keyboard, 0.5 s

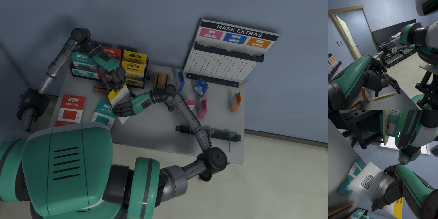R -40 1073 490, -75 54 37, -50 -9 -86, 96, tips 16 -13 123, 21 108 123, 4 108 125, -12 107 121, -28 101 104. L -85 917 486, 19 83 -53, -85 41 34, 21, tips 15 -29 124, 21 -65 125, 4 -65 125, -13 -66 122, -27 -67 110. Base. Camera 2043, 12 91 40, 99 -13 0

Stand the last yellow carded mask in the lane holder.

R> a5 r24 s7 i11 q13 j7 x5 L> x1
